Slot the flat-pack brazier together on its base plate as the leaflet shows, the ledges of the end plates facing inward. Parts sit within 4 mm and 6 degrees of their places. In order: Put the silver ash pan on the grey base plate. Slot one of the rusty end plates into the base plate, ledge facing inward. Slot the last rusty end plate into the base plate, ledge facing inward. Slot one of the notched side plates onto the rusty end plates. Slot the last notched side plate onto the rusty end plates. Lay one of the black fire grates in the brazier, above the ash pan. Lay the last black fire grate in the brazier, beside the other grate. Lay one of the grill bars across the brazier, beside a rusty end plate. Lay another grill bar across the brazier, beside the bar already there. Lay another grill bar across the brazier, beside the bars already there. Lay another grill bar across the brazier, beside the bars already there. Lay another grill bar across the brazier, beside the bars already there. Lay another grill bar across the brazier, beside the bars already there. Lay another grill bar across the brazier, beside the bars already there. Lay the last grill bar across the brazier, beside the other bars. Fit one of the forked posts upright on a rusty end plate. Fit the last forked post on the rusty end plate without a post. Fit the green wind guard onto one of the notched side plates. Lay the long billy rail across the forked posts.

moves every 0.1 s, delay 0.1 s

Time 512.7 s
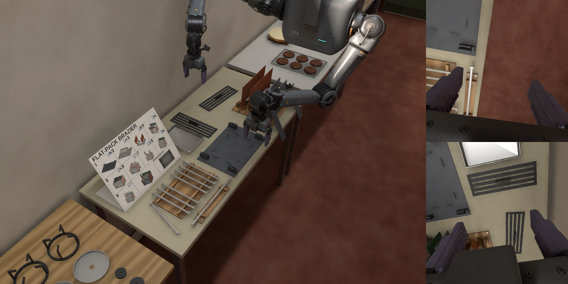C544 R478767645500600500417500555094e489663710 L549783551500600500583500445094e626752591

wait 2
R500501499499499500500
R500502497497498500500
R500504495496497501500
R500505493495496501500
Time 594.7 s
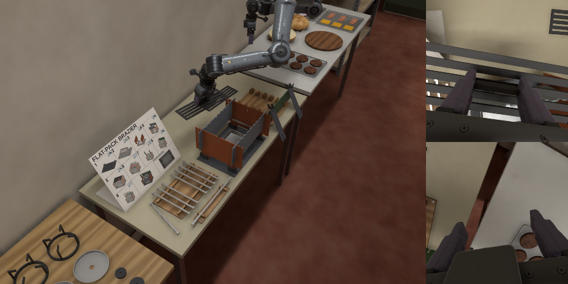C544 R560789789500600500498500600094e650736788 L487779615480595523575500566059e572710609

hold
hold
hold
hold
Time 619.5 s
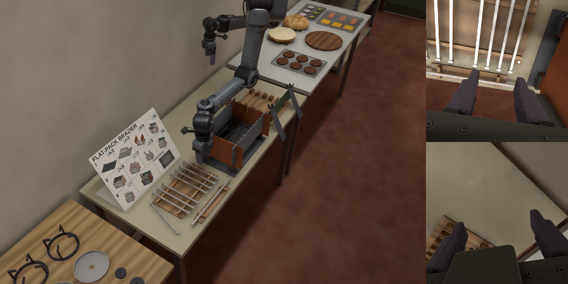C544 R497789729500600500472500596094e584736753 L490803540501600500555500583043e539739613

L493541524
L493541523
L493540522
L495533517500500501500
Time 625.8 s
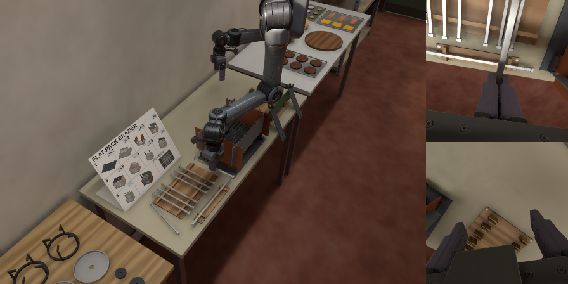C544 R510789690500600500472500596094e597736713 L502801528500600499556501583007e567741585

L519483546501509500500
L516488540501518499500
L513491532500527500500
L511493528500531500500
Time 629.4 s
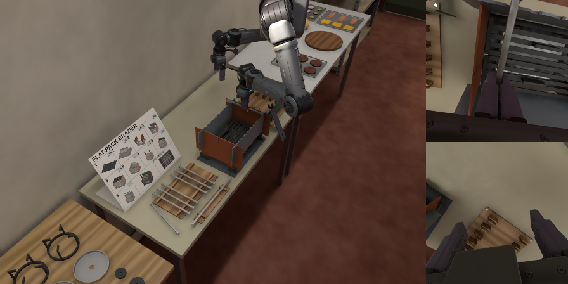C544 R510789690500600500472500596094e597736713 L541796623500600500445500416007e585727546

L500511500
L500511500
hold
L500501500
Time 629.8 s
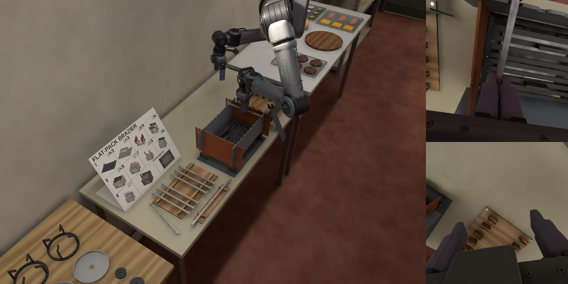C544 R510789690500600500472500596094e597736713 L541801623500600500445500417007e583728545

hold
L500500500
hold
hold
L500500500500500500515
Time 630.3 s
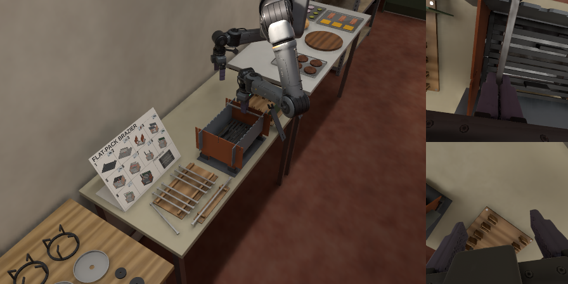C544 R510789690500600500472500596094e597736713 L541801623500600500445500417007e583728545

hold
hold
hold
hold
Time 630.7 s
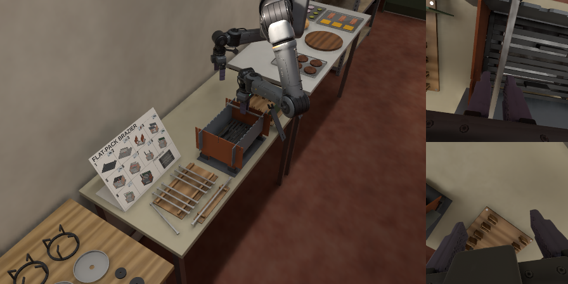C544 R510789690500600500472500596094e597736713 L541801623500600500445500416022e583728545

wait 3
L498490497
L494480493
L484480481499500501500
L473485469498500501500
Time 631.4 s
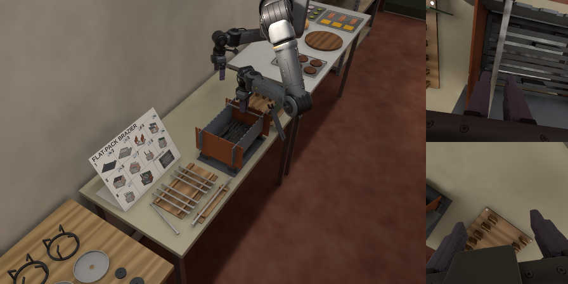C544 R510789690500600500472500596094e597736713 L540797622500600500445500416022e587727546

L469489463498500502500
L469492461497500502500
L467494460496500502500
L466495461497500502500
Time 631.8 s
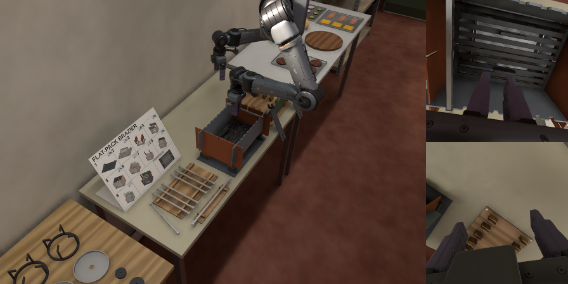C544 R510789690500600500472500596094e597736713 L527791606498600497445496417022e601725555

L467495461497500502500e502509534
L467496460496500502500e493511529
L466498460496500503500
L466501461497500503500
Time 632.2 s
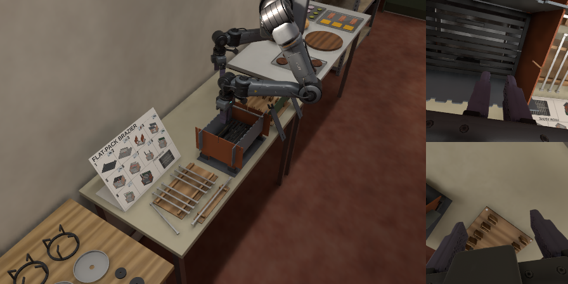C544 R510789690500600500472500596094e597736713 L513789589495600492445491417022e602729571

L467505461497500502500
L467510462497500502500
L469517463497500502500
L472523465496500502500
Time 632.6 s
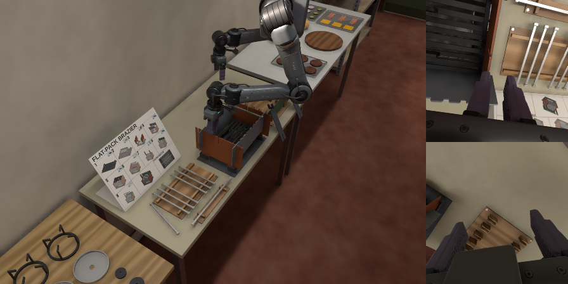C544 R510789690500600500472500596094e597736713 L498792571492599488446486417022e592735577

L475530469496500503500
L478536473497500503500
L483541480497500502500
L486544484497500502500
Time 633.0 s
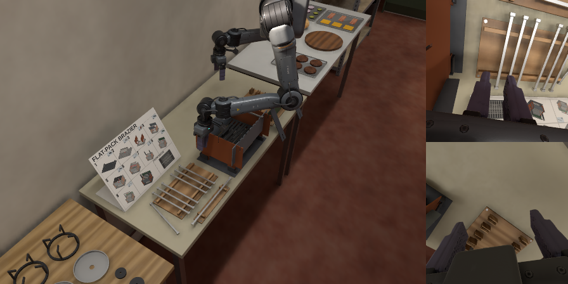C544 R510789690500600500472500596094e597736713 L487805557489598483446480418022e581737567

L490546487497500502500
L494546491498500502500
L497538495499500502500
L499528498499500501500
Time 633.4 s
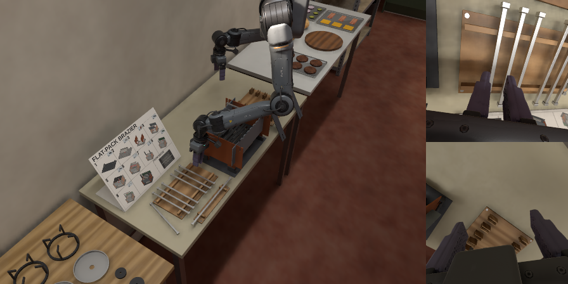C544 R510789690500600500472500596094e597736713 L482825551487597479447475419022e571736558

L500515500
hold
hold
hold
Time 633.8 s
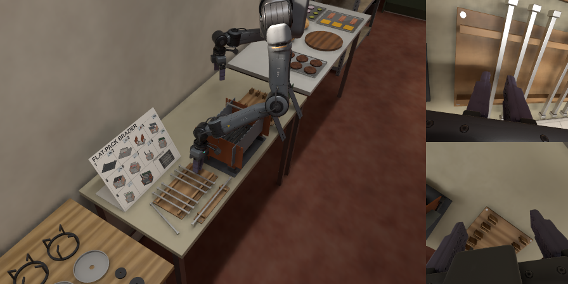C544 R510789690500600500472500596094e597736713 L482833550486597478447474419022e568736557

hold
hold
L499500501
hold
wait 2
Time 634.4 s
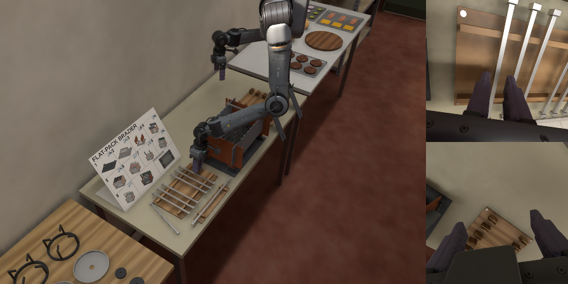C544 R510789690500600500472500596094e597736713 L481833551486597478447474419022e568736557

L499509498500501500500
L498518496
L498519496
L498515497
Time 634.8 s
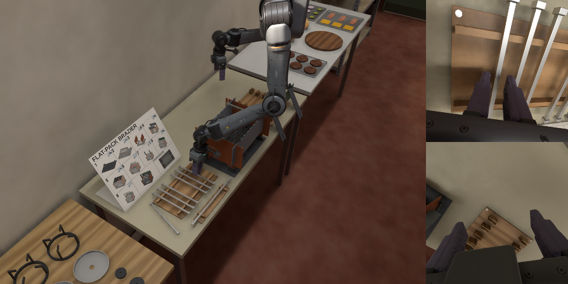C544 R510789690500600500472500596094e597736713 L481838550486597478446474420022e565736558

L499509498
hold
hold
hold
hold
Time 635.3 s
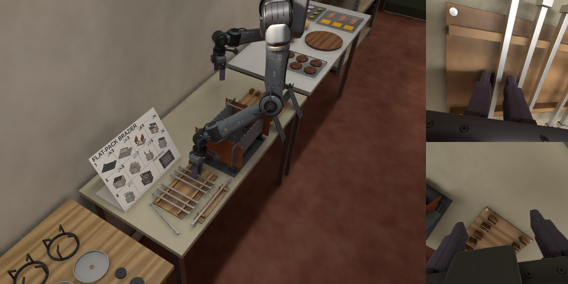C544 R510789690500600500472500596094e597736713 L480841549486597479446474420022e562736558

L501500500500500500478
hold
L500500500
hold
hold
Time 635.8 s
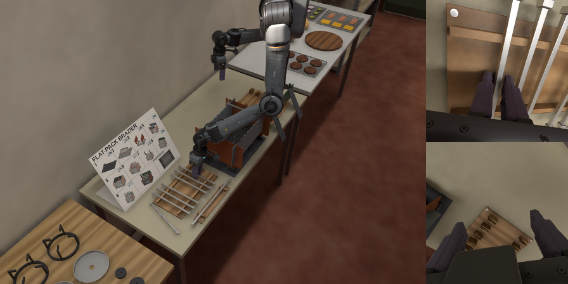C544 R510789690500600500472500596094e597736713 L480841549486597479446474420010e562736558

hold
hold
hold
L500488500
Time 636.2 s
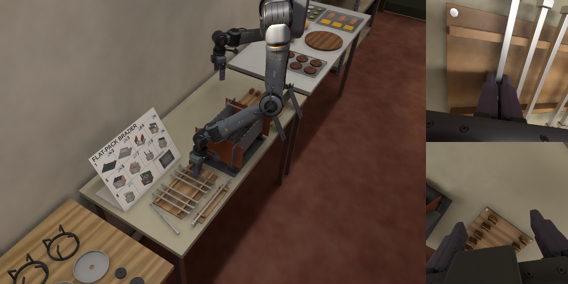C544 R510789690500600500472500596094e597736713 L480841549486597479446474420007e562736558

L500474500
L501461501502500500500
L502453504503500499500
L504451506502500498500
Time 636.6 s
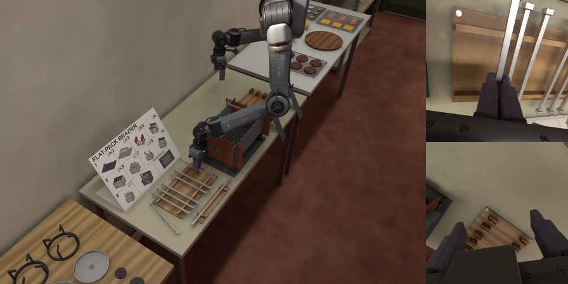C544 R510789690500600500472500596094e597736713 L481828550486597480446476419007e568736557

L506451509502500498500
L509452512503500498500
L513454516503500498500
L517458520503500498500
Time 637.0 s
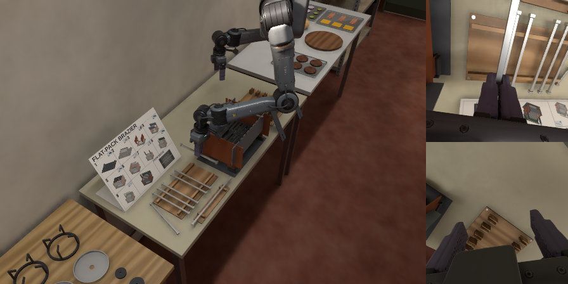C544 R510789690500600500472500596094e597736713 L484806554488598484446480418007e577737564

L520462525503500497500
L524469530503500497500
L527476534503499498500
L530483537503499498500
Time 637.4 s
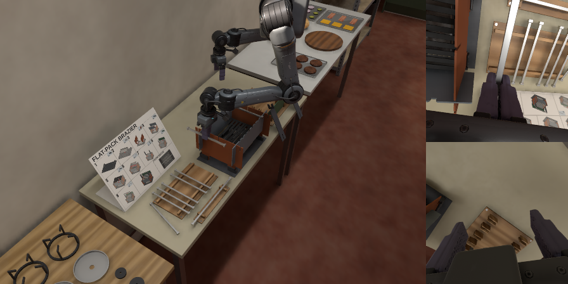C544 R510789690500600500472500596094e597736713 L494790565492599488445486418007e585737581

L532490539503500498500
L532497540503500498500
L532502540503500498500
L532504540503500498500
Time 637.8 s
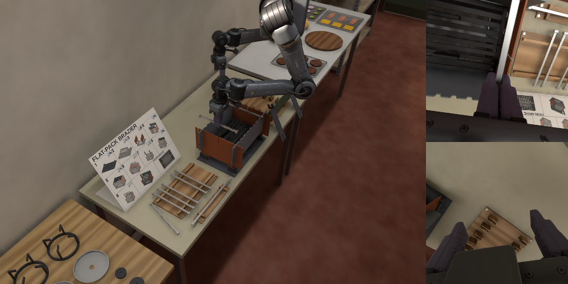C544 R510789690500600500472500596094e597736713 L508787583495600492445490417007e598732583

L532505540504500498500
L532506540504500498500
L532507540503500498500
L532508539503500498500
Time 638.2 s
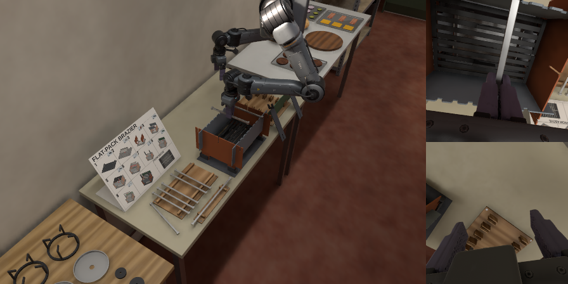C544 R510789690500600500472500596094e597736713 L523789600497600496445495416007e606727570

L531509538503500498500
L526510532503500498500
L518510523
L510507512
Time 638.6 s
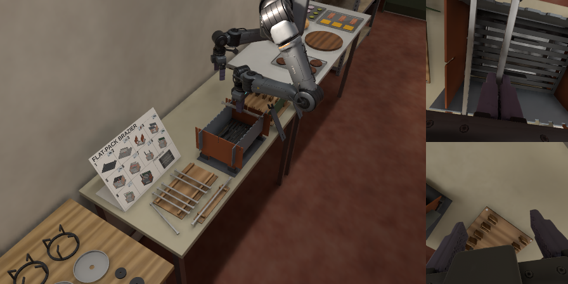C544 R510789690500600500472500596094e597736713 L535793615500600500445500416007e598726553

hold
hold
hold
hold
